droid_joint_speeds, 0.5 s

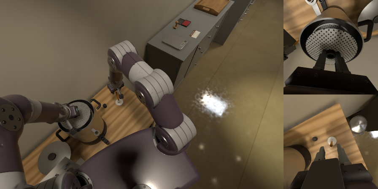R joints -9 50 27 83 -15 3 16, 535 -117 195, 30 4 -95, 14 -99 1, 41. L joints -6 -7 65 98 12 1 -12, 419 151 313, 38 -4 -92, 11 99 0, 31. Torso joints 841. Base. Camera 3 -32 982, 45 -25 -86, -48 -88 0

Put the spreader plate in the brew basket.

[0.00, 0.00, 0.00, 0.00, 0.00, 0.00, 0.00, 0.56, 0.01, -0.06, 0.31, -0.31, 0.11, 0.09, -0.11, 0.77, 0.000, 0.000, 0.000, 0.000]
